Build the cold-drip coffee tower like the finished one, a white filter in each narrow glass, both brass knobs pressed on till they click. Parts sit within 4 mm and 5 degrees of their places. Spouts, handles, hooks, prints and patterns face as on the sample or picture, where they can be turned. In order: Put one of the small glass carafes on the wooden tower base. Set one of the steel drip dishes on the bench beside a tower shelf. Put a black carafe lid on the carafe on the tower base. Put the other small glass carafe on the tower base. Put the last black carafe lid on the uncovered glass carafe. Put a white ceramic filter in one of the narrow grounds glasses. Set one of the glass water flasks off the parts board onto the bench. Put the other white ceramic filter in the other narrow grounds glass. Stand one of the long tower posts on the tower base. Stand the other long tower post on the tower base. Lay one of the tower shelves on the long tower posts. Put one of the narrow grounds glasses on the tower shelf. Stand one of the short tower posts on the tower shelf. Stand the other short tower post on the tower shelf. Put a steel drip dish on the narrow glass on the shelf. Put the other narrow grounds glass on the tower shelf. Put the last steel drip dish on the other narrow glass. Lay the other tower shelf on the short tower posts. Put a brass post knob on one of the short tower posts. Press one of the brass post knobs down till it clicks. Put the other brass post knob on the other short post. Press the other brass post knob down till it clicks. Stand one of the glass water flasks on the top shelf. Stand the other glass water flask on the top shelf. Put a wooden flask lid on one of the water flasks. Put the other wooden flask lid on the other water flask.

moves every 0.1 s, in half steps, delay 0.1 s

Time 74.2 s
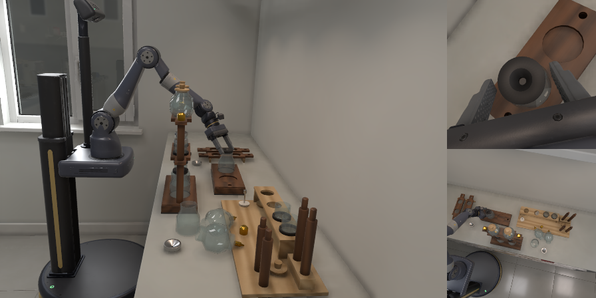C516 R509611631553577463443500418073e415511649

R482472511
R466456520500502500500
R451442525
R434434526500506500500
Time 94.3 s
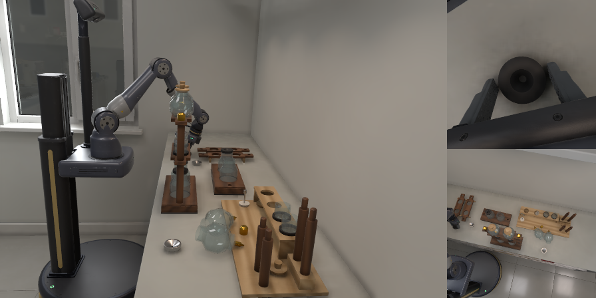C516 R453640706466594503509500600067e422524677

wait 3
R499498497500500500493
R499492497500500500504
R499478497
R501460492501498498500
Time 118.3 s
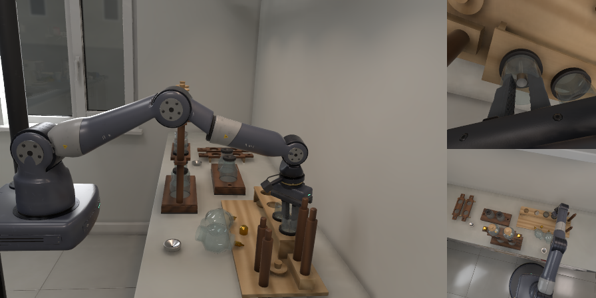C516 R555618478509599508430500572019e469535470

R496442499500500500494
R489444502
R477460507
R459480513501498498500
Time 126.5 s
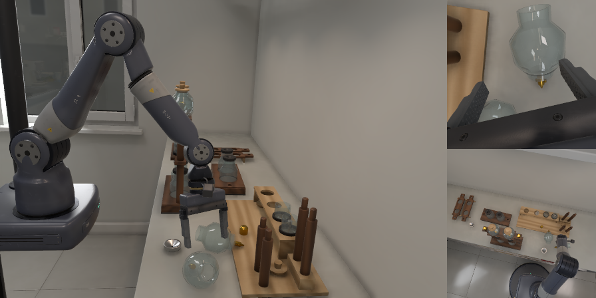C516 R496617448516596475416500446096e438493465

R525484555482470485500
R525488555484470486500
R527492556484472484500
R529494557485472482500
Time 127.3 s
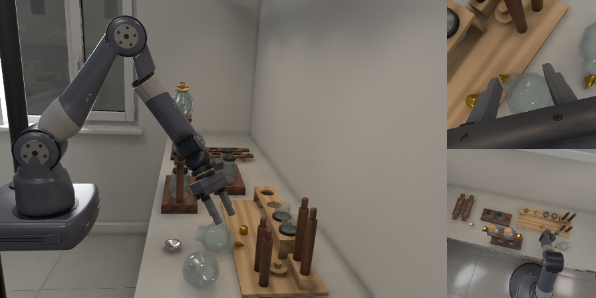C516 R509614473551580467446500416056e438494481

R531510564490470480500
R532512562491470478500
R535518565493470478500
R534520567495472477500
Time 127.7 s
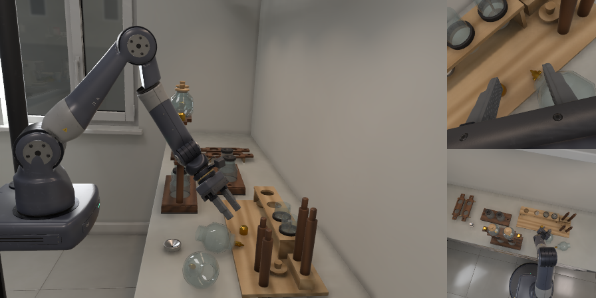C516 R516616487569568474465500406056e442500489

R534520567495472477500
R531520568495472477500
R531520568498472476500
R530520566500472477500
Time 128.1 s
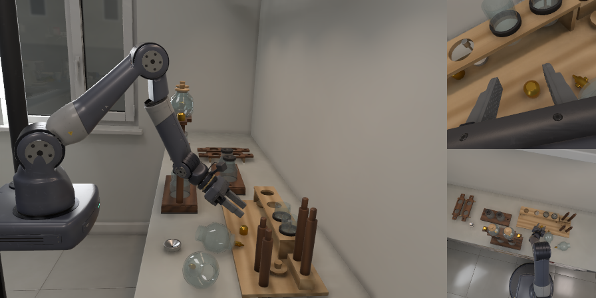C516 R523621502583555488486500401056e448510497

R528518560499474478500
R521514550500478483500
R514510534502484488500
R507504517502492494500
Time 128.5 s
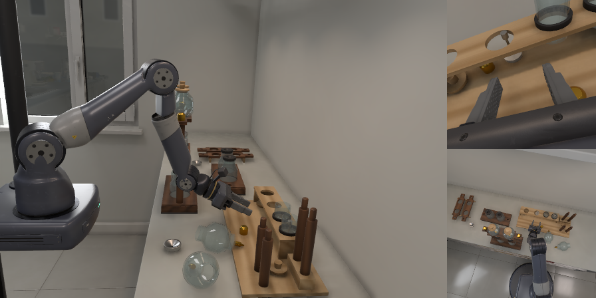C516 R529625516591541504504500400056e454520502

hold
R498498499
hold
hold
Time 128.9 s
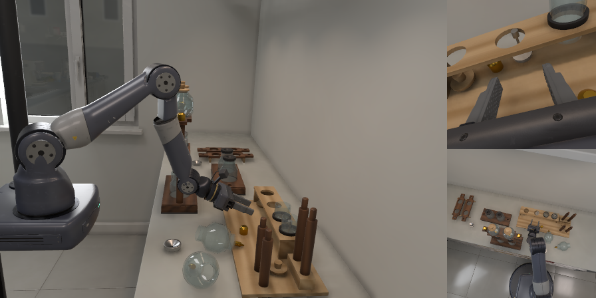C516 R530626518592539507508500400056e455522503

hold
hold
R499498496
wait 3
R511502498499498496500
R526506498499496496500
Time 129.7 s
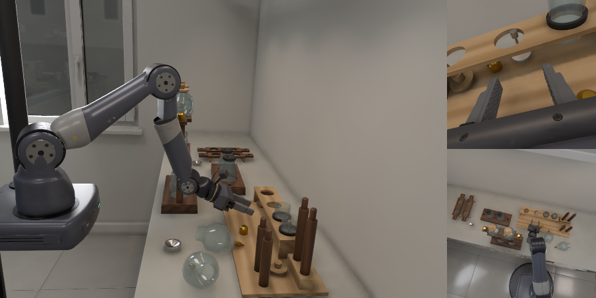C516 R531626518592539507508500400056e455522503

R538512500
R544514502501498498500
R546516503
R544518502
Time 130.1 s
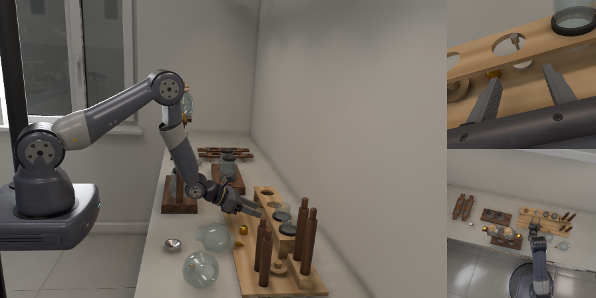C516 R538628518593536509510500400056e458527501

R544516502
R544516502
R542516502
R537514502
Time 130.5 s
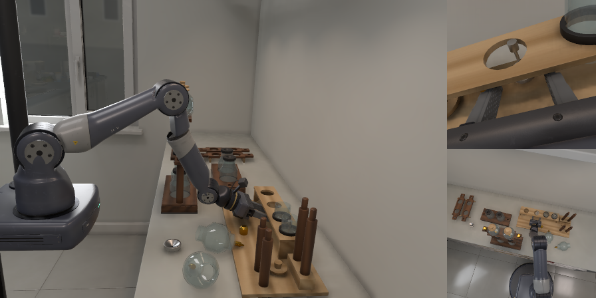C516 R547632519593536509510500400056e462535500

R529510502
R519506500
R511500499
hold
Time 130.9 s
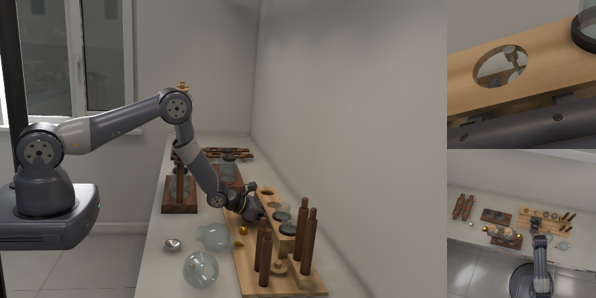C516 R556635520593536509510500400056e464540500

hold
R496498499500500500481
hold
hold
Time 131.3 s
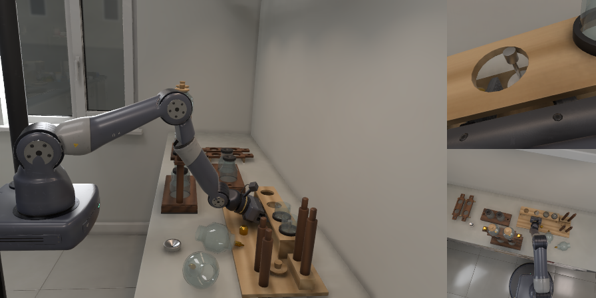C516 R556635520593536509510500400051e464540499

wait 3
R498498499500500500494
R494498500
R487498502
R482498504
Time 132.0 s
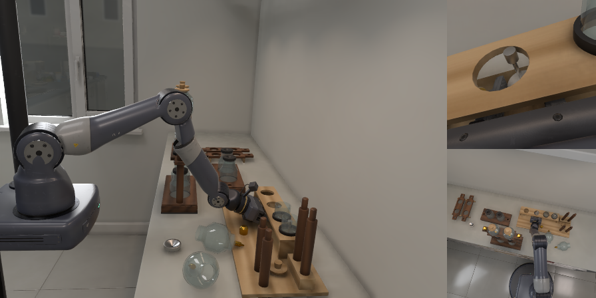C516 R556635520593536509510500400040e464540500

R481498506
R483498507
R486498504
R491500501
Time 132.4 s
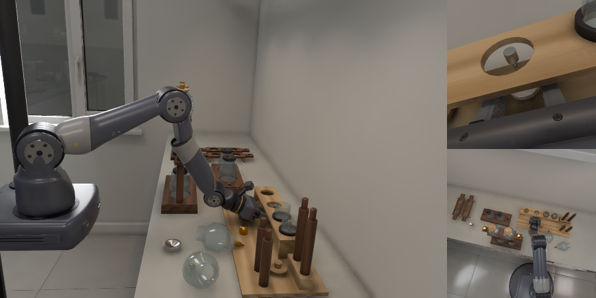C516 R552635522593536509510500400040e463539501

hold
hold
R496500499500500500510
R496500499500500500508
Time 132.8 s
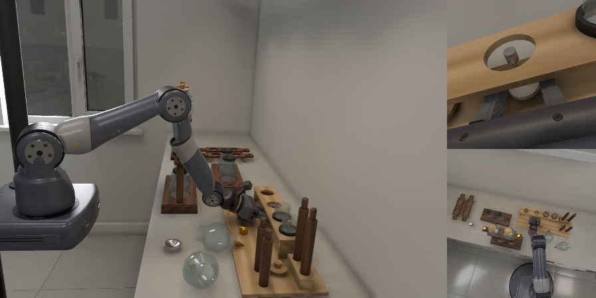C516 R551635522593536509510500400040e463538502

hold
R499496497
R492494497
R480488495
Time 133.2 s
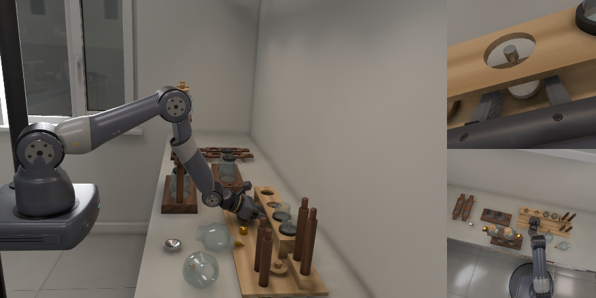C516 R551635522593536509510500400048e463539502

R463482496
R447478494
R441474494
R439472494501500503500
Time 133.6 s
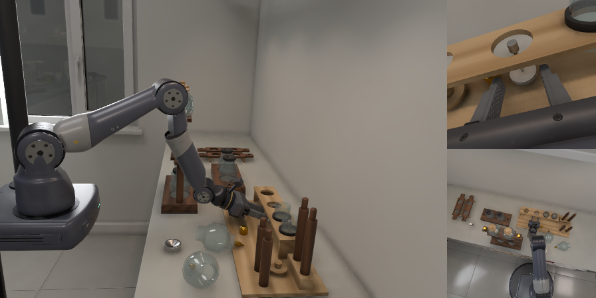C516 R542632521593536509510500400048e460533503

R451470494499502510500
R472468495498504518500
R491466497497506527500
R503468497497506533500
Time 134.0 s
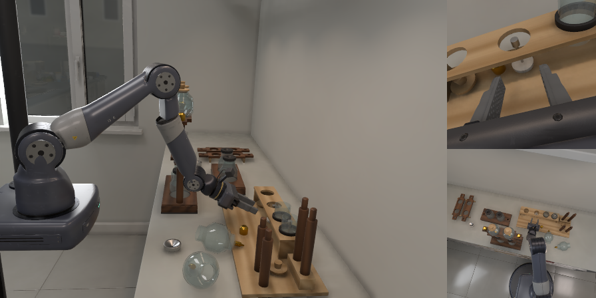C516 R534625520589545507508500400048e455522503

R509470499498506531471
R508474501499504527500
R508478501500504523500
R509480499501504522500
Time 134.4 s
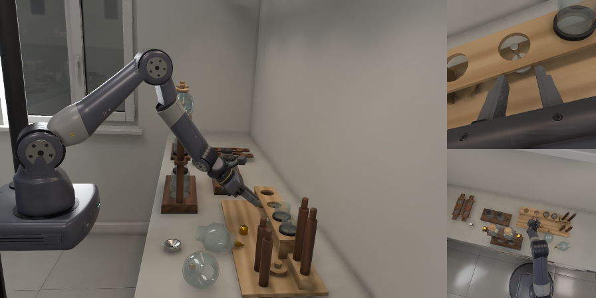C516 R536620520577564503504499400032e450512499

R509484499500502519500
R509484499500502517500
R509484499500502517500
R509484499497502520500
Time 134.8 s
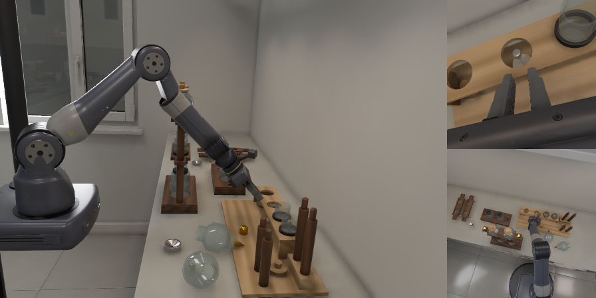C516 R538616521567574501502500400019e448510497

R511486499498502525500
R512486502501502528500
R515486501502502532500
R516486501501502534500
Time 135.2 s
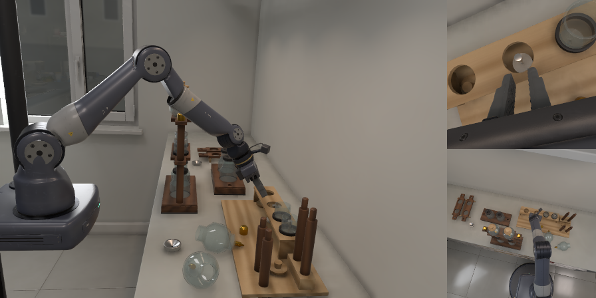C516 R541613521552585500500500400019e449510495

R520490503500502536500
R520494503500502536500
R521496501501500534500
R519496500500498530500
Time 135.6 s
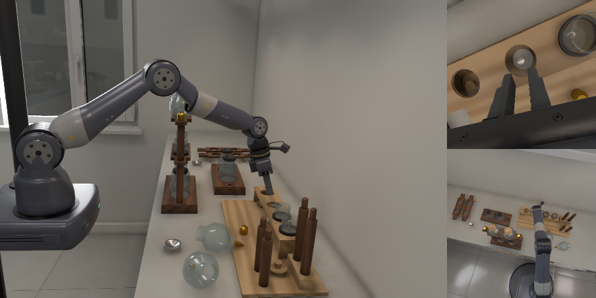C516 R545612522527596499499500400019e456519495

R515498501501500522500
R509500499502500513500
R503500499500500506500
hold
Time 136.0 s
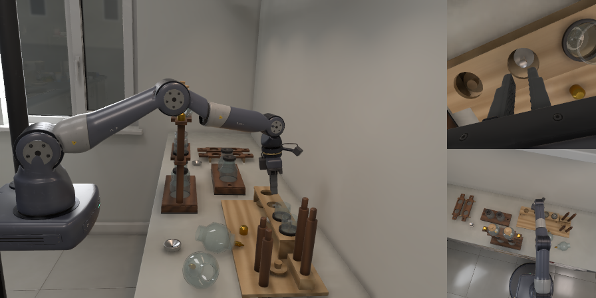C516 R548612522513599500500500400019e463532495

hold
hold
R501510496
R504526495
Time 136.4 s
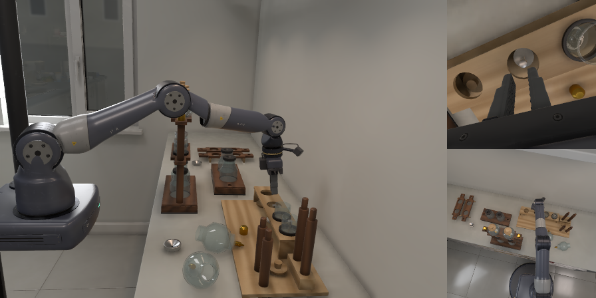C516 R549612522513599500500500400019e464534495

R504538495
R504542495
R503538497502500501500
R501530498
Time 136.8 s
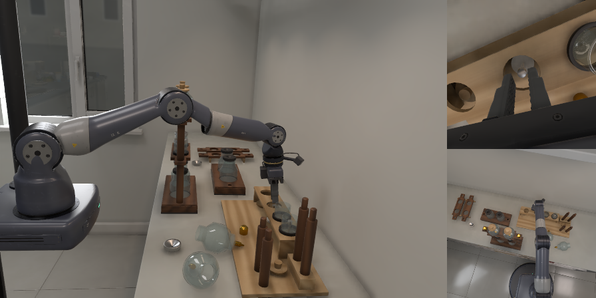C516 R550621522512599500500500400019e465539495

R499522497
R498516499
R498508499
hold
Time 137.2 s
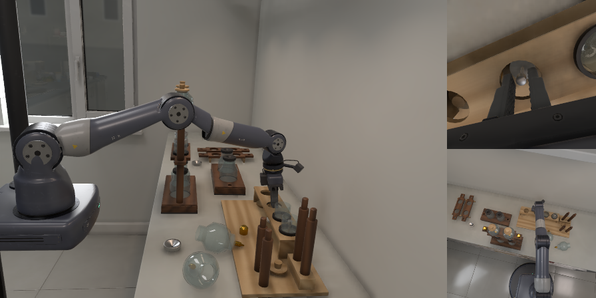C516 R550626522512599500500500400019e467542495

hold
R499498497500500500480
hold
hold
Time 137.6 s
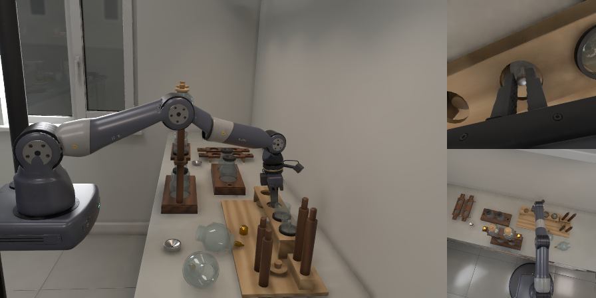C516 R550626522512599500500500400012e467542495

hold
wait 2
R498486499
R498472499
R498462499
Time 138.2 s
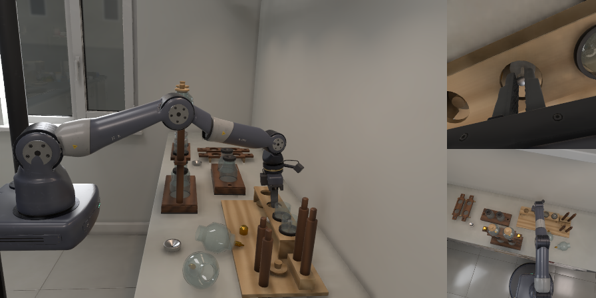C516 R550625522512599500500500400011e466542495

R499456497
R499456497
R499458497
R498458499
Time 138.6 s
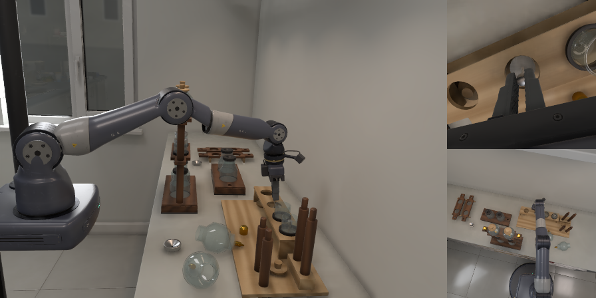C516 R550616522512599500500500400011e465538495

R497456497
R498450495500502500500
R498442489500506500500
R498438470500512500500
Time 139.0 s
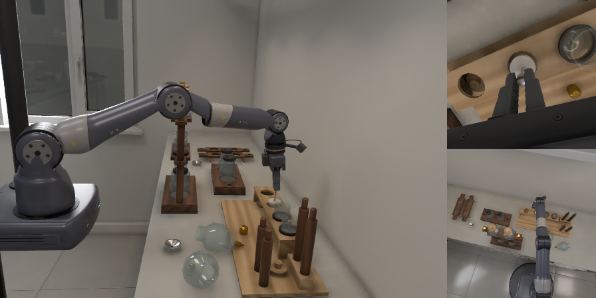C516 R550607521512599500499500400011e464534494

R499438449500520500500
R498454432500526500500
R498472427500528500500
R498488440500522500500
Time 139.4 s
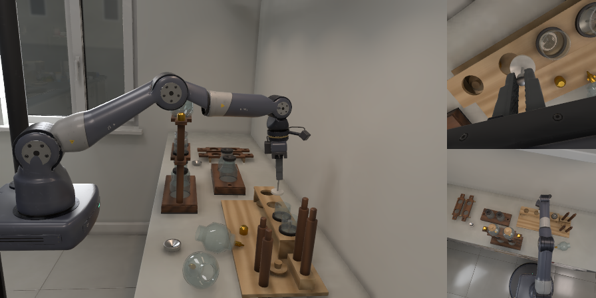C516 R550595512512599499485500401011e462527489

R497496459498514499500
R498498480
hold
hold
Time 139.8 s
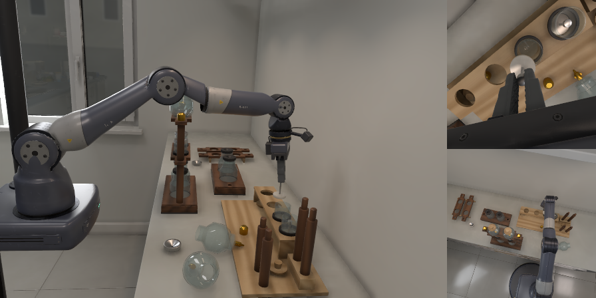C516 R550594503512599497474500403011e462523485

hold
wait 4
R503504486
R509510475503502499500
R510518476
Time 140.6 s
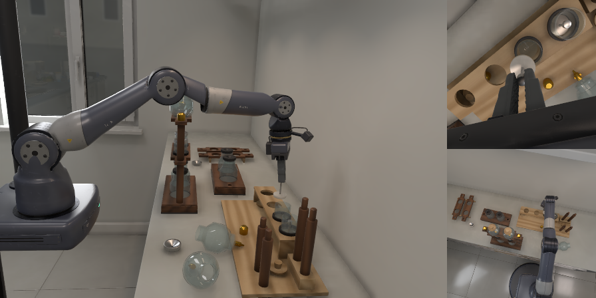C516 R550594502512599496474500403011e462524485

R506522483
R501520490
R499516496
R498522499
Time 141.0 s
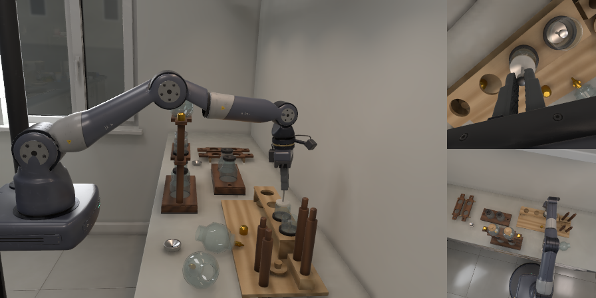C516 R552599498512599497473501404011e463526483

R498532499
R498538499
R498540499
R498536499
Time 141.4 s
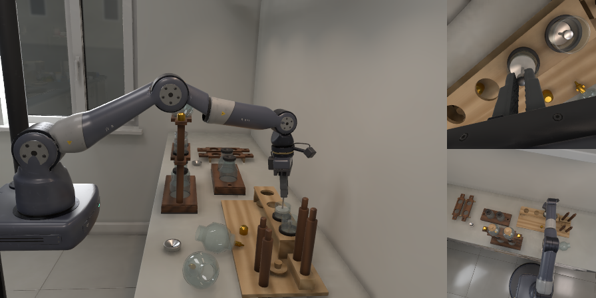C516 R552605498512599497473501404011e465528483

R496538499
R496536499
R498534499
R498524499
